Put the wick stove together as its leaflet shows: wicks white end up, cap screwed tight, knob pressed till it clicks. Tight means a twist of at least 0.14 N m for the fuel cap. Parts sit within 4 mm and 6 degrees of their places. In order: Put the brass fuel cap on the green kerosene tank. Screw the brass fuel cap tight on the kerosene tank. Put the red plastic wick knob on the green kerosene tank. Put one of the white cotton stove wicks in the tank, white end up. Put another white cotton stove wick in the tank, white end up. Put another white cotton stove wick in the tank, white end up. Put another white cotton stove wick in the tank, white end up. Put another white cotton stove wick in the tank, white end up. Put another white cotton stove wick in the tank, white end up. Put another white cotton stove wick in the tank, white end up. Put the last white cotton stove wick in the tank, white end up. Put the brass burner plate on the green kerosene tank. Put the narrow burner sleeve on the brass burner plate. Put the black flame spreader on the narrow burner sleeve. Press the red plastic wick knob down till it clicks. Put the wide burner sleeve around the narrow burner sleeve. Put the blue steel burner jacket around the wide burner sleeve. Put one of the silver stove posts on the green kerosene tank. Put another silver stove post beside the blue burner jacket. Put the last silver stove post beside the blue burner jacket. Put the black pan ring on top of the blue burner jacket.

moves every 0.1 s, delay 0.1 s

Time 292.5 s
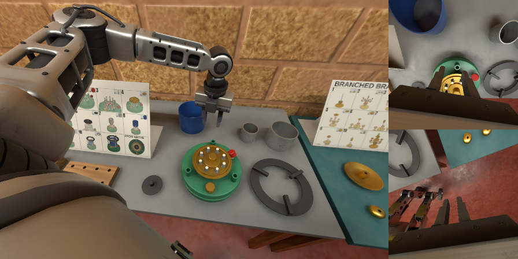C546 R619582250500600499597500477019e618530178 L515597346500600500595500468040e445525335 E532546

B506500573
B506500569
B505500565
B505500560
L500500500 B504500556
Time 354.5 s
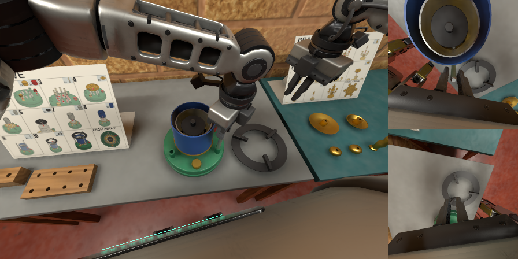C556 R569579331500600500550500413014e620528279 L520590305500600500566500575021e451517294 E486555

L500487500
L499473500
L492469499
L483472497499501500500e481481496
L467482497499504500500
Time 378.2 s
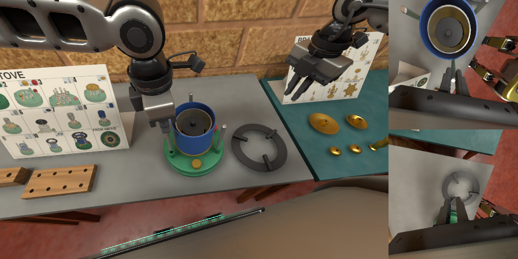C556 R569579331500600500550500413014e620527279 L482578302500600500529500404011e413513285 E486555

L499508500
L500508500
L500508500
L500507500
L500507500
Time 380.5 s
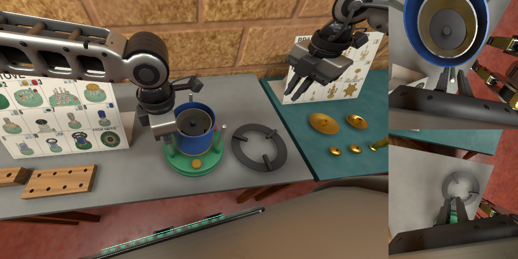C556 R569579331500600500550500413014e620527279 L482589302500600500530500404021e413519287 E486555

hold
R494506503500501500540 L500488500
R488515505 L499476500
R484529506 L495472500e493482493
R482541507500501500500 L489476500500498500500
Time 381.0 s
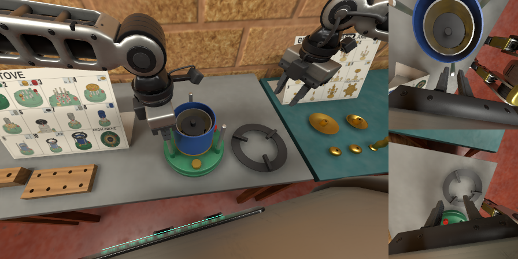C556 R565586332500600500549500413054e618527284 L481581302500600500530500404021e412515285 E486555

R480545507 L475491500499494500500
R478545507500501500500 L461508500499490500500
R478545508500502500500 L456519500500486500500
R480543507 L457523500500484500500
R486535505 L460525500500484500500
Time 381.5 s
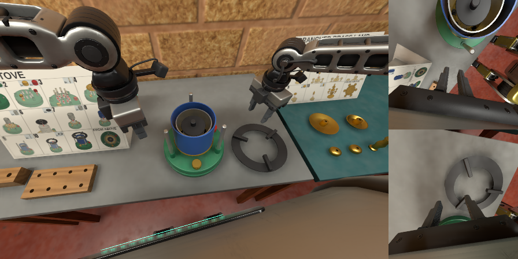C556 R554611336501600499547499412054e609531297 L461585302500600500549500413021e396518275 E486555

R492524503 L462526501500484500500e477512479
R497513502 L463528502500483500500e479511479
R499505501 L463529504500484500500
L463530504500486500500
R500500500 L465529505501488500500
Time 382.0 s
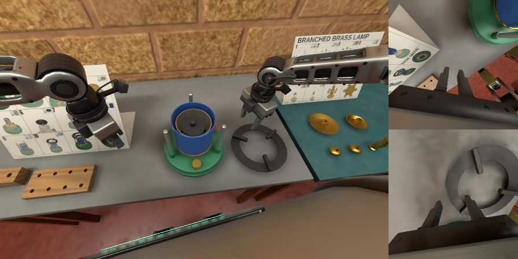C556 R551618337500600500547500412054e606534300 L440601303500600499573499431021e384526263 E486555

L472524504501492501500
L480517503500497501500
L490509502
hold
hold
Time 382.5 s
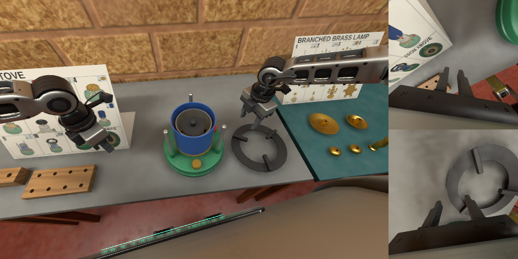C556 R551618337500600500547500412054e606534300 L431609304500600500578500437021e381530259 E486555

L500499500
R500501500
R499507500
R499513500
R500518500
R500521500e494506505
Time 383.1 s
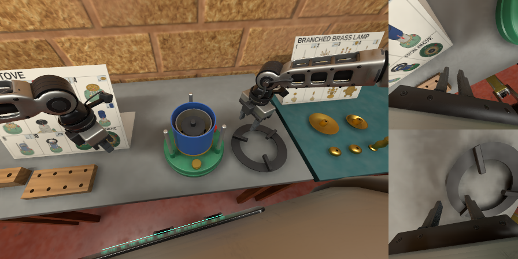C556 R551622337500600500547500412054e605535301 L431609304500600500578500437021e381529259 E486555

R500521500e494506505
R500520500e495506504
R500514499
R500506500
R500502500
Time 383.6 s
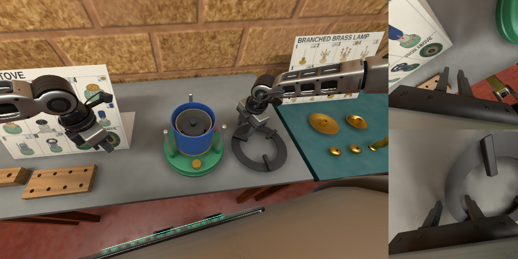C556 R551632337500600500547500412054e602538303 L431609304500600500577500437021e381529259 E486555

hold
hold
R500499500501501500468
hold
R500500500500500500500
hold
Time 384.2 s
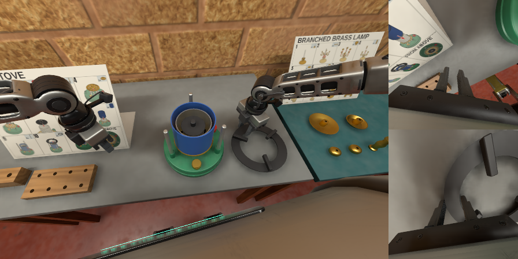C556 R551632337500600500546500411030e602539303 L431609304500600500578500437021e381529259 E486555

hold
hold
R500487500
R499472500500499500500
R497457499499496500500
R494450496498492499500
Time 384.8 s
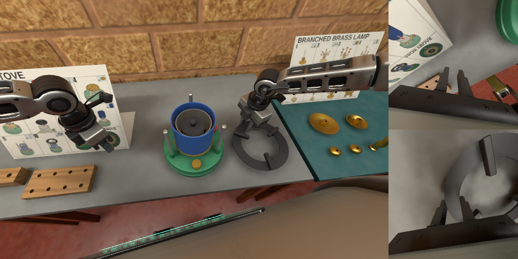C556 R551624337500600501548501412030e604536301 L431609304500600500578500437021e381529259 E486555

R489447495499489499500
R486447494499487500500e501480498
R484449493499485500500
R481450491499483499500
R477452490499483499500
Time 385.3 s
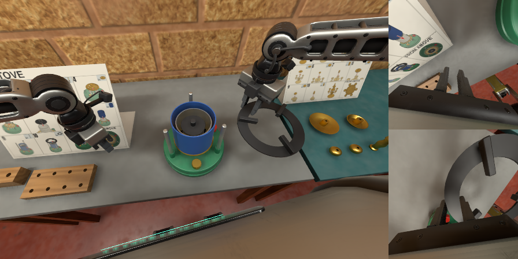C556 R544595334500600501568501426030e606526299 L431608304500600500577500437021e381529259 E486555

R473456490499483500500
R467462489499482500500
R462468487499482499500e472480519
R457475486500482499500e466481521
R454481486500483499500e462484521
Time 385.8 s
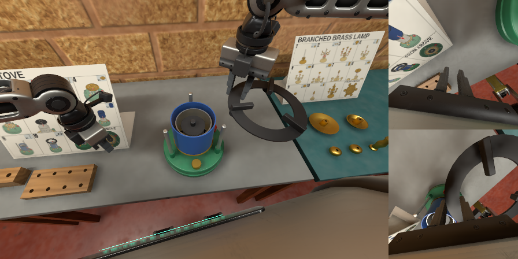C556 R526574328500600500588500453030e597517306 L431609304500600500577500437021e381529259 E486555

R451486487499483500500e456488521
R450488487499483500500e454488518
R449491487500485499500
R449493488500486499500
R449496489500488500500
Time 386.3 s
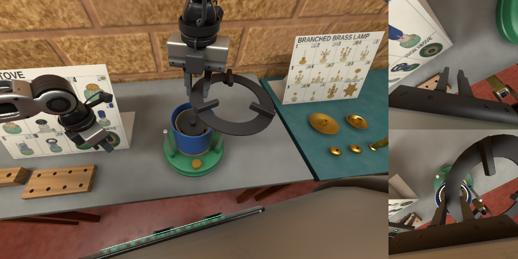C556 R495568319500600500599500486030e568510317 L431609304500600500578500437021e381529259 E486555

R452500489500491500500
R463505492500495499500
R476509495
R489507498
R496502500
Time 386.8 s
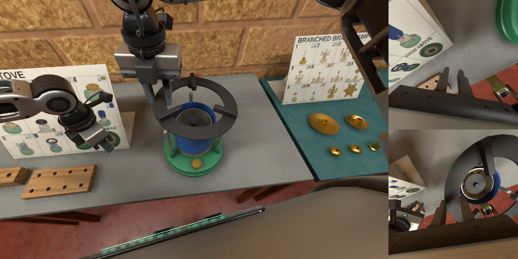C556 R478571315500600500600500495030e551511319 L431609304500600500577500437021e381529259 E486555

hold
hold
R501499500
R501499500500500498500
hold
hold
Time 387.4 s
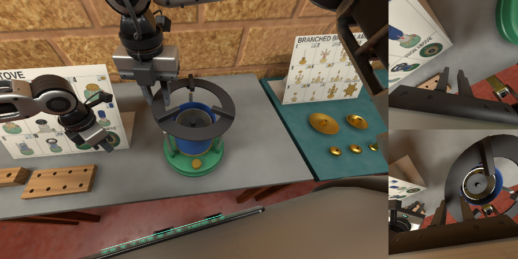C556 R478571316500600500600500495030e550511319 L431609304500600500577500437021e381529259 E486555

R500500501500500494500
R499502502500500490500
R499504501
R500506500500500497500
R501509500
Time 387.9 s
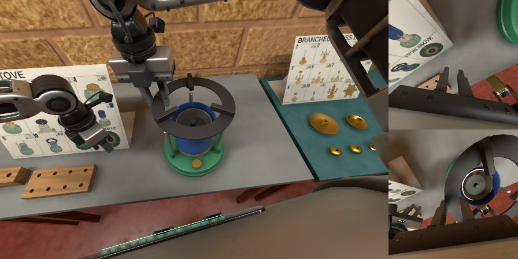C556 R477573316508600500600492495030e545511319 L431609304500600500577500437021e381529259 E486555

R500511500
R500511499
R501509499
R501508500
R500508500
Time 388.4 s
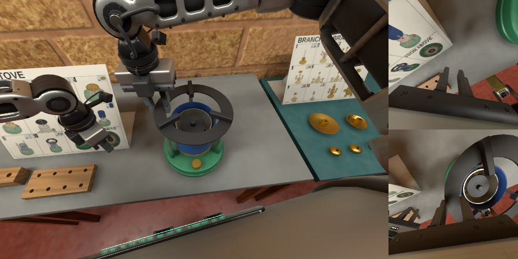C556 R477579316508600500600492495030e544514319 L431609304500600500577500437021e381529259 E486555

R500508500
R500507500
R501504500
hold
hold
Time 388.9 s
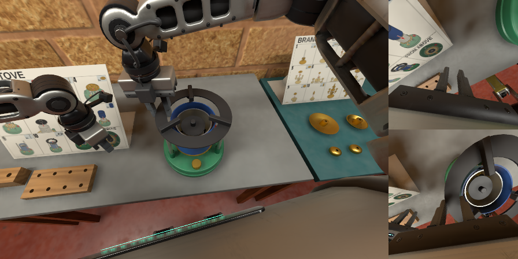C556 R477583316509600500599491495030e544516320 L431609304500600500577500437021e381529259 E486555

R500501500500500500514
hold
hold
hold
hold
hold
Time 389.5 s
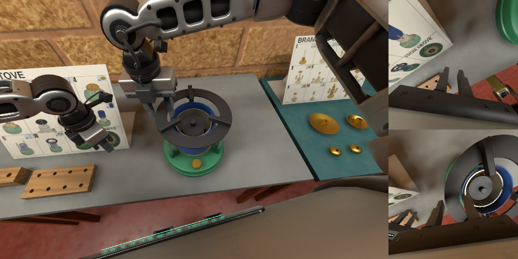C556 R477583316509600500599491495044e544516320 L431609304500600500578500437021e381529259 E486555

R500488500 L500500500500500500540
R500476500500500501500 L500500500500500500540
R501475500500501504500 L500500499500500500540
R504479502500501506500 L500500500500500500519
R516484510500504505500
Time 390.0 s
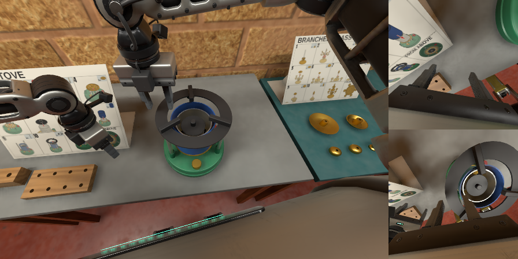C556 R478573317503600500600497494044e548512319 L431609304500600500577500437080e381529259 E486555

R529487517500507504500
R538491521500511502500
R543494522500514500500
R543497522500515500500
R543499523500516500500e536500491
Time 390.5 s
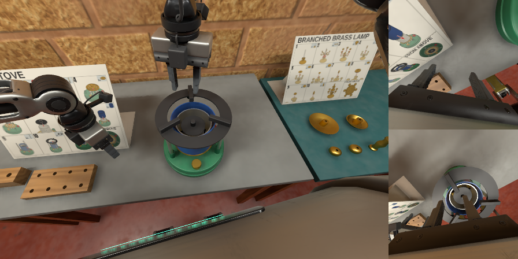C556 R498568328499600500596501472044e570512317 L431609304500600500577500437080e381529259 E486555

R542502522500517499500e535500489
R541503521500517500500
R541505520500517500500
R543507521500517499500
R543509521500516499500
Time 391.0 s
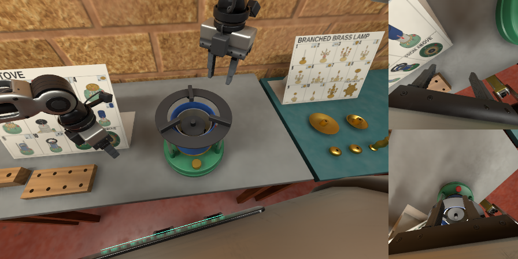C556 R522570340500600500582500443044e588514311 L431609304500600500578500437080e381529259 E486555

R543511521500515500500
R543512521500513500500
R540513520500510500536
R531512516500506499500
R522511511
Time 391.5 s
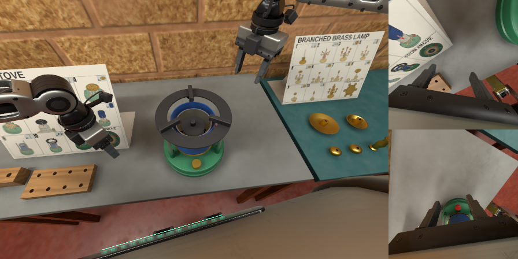C556 R542576350499600500568500427077e598519305 L431609304500600500577500437080e381529259 E486555

R511506506
hold
R500500500
hold
hold
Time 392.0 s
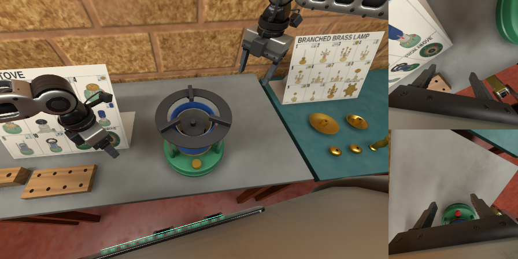C556 R546579352500600500568500426080e600520304 L431609304500600500578500437080e381529259 E486555

hold
hold
hold
hold
hold
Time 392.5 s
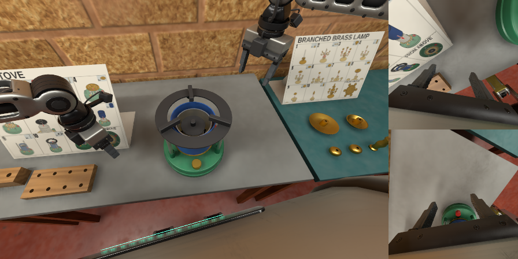C556 R546579352500600500568500426080e600520304 L431609304500600500577500437080e381529259 E486555

done
